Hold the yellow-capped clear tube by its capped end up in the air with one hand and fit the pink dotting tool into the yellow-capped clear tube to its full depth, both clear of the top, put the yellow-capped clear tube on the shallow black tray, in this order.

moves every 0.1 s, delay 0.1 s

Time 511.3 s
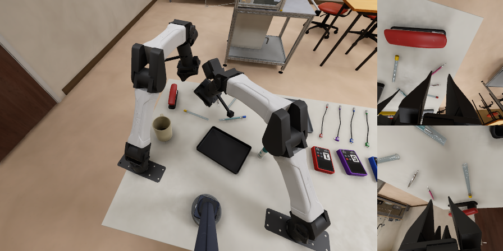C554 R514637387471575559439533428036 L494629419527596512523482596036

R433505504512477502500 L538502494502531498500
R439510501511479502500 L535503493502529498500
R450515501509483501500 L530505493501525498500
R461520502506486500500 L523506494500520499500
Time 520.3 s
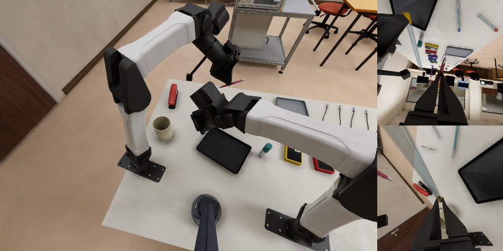C554 R516611347480573565539567437010 L537590362578558478528499596005

R499496468503490486500 L513471464493492490500
R499495463504489484500 L516463458491490487500
R500494462505488483500 L518458456488490485500
R502493463505488482500 L517458455486490484500
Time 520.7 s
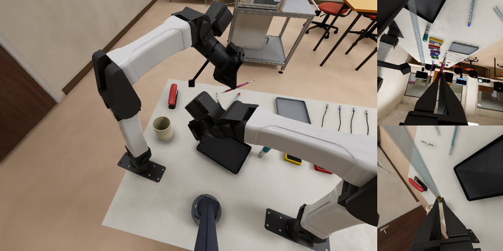C554 R513611338480574564551563442010 L540584350583551478523505597005

R505493465506488482500 L514460454484491484500
R507492468506489482500 L512462456483492485500
R508492471506489483500 L509464458483493485500
R509492475506490484500 L507466463484494486500
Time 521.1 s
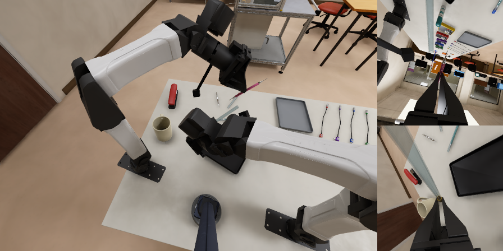C554 R511611328482575564565558451010 L542576337589538476520516597005

R510492479506492486500 L505470468486495488500
R510493483506493488500 L503474475488496490500
R510493487505495490500 L502479482490497492500
L502484489
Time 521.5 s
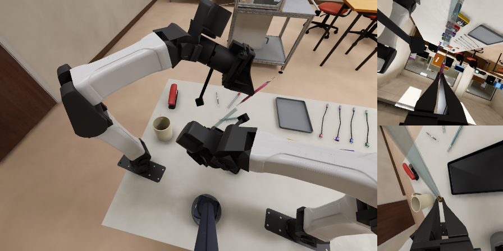C554 R511610323484574565573553457010 L543570329592528474520524595005

hold
L501493496
hold
R507494498
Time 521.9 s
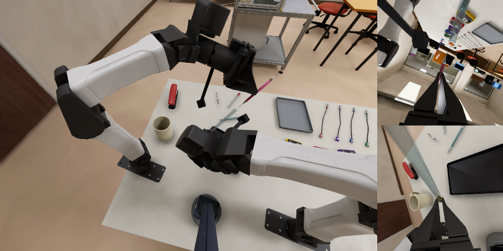C554 R512610322486574566575551459010 L543568327593525474519528594005

R503490500503499502500 L498500498501500500500
R499485503503500507500 L496503499502501502500
R498482503503500508500 L495505499502501503500
R497480503503500509500 L494507499502501504500
R497480502503499509500 L494507498502501504500
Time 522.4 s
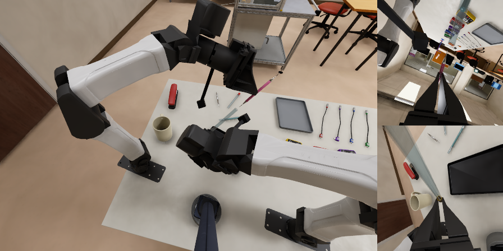C554 R512609323484573567574554459010 L543569327593526473519528594005

R497480502503499509500 L494507498
R498481501 L492506498502502501500
R498484501 L489507498503502498500
L486512496
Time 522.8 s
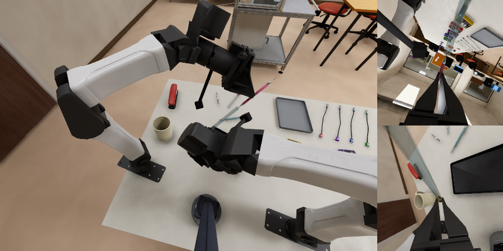C554 R512606323481571568571557460010 L542571327592528473519528594005

L482517494503502498500
R498492501501499504500 L484514495
L487510497
L492505498
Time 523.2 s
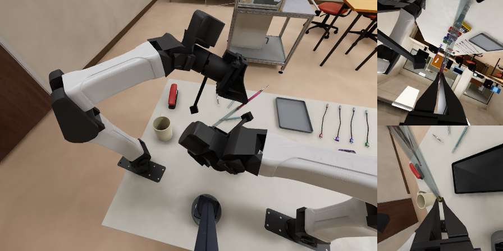C554 R512605323481570568571558460010 L537577326592530473518529594005

hold
hold
R499492501
L499496499502502496531
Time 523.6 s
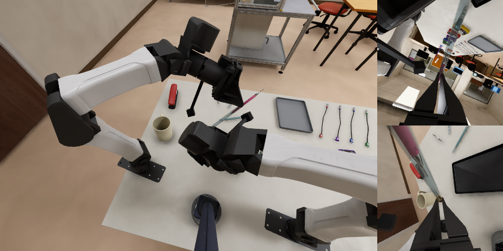C554 R511605323480570568571558460010 L536578326592530473518528594005

R500494502501500502500 L499496499501501498500
R501497503500500501500 L498495500501500499500
R503498505501502500500 L490488504502499499500
R506499507501504498500 L483479512503498498500
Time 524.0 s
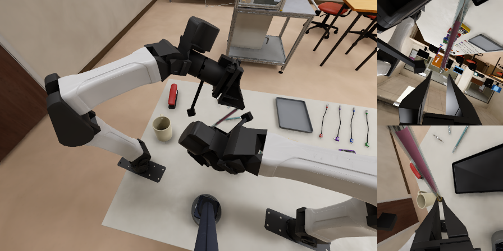C554 R511605323480570568571558460010 L536578326592529473519528594036

R508503510500506497500 L481478532506491497500
R509508511500507495500 L483478552508485496500
R510512513500507493500 L485484566509479497500
R511513514500508492500 L486492572509476498500
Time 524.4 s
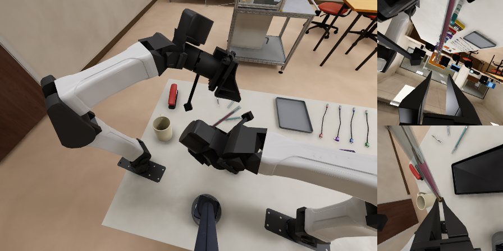C554 R513607324483571568571557458010 L533574335594529483510524596036

R511510513500507493500 L488495567508477499500
R510506511501507494500 L490496557507481500500
L494494541507487499500
L498492526506492499500
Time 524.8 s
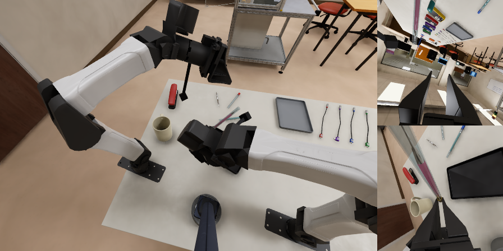C554 R515611327490574567573551454010 L528575352595530504490521597036

hold
R503495505502503499500
hold
R502497505501503500500
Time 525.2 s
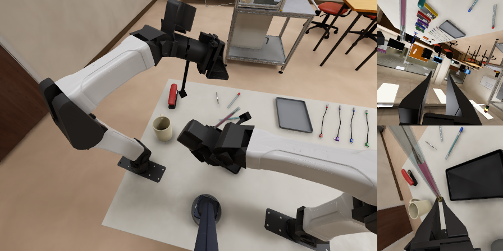C554 R515611327492574567573551453010 L528574355595530508486520597036

R501504505499504505500
R500512506495506510500
R500520508492509516500
R499527509488511521500
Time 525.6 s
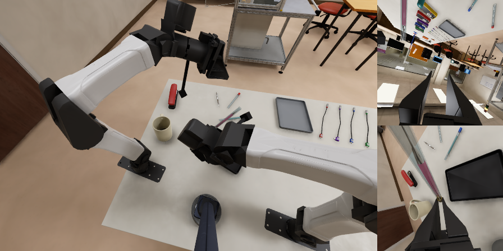C554 R516612328491574566569553450010 L528574355595530508486520597036

R499532509486513524500
R499535508485514525500
R497537507484515526500
R495540507484515525500
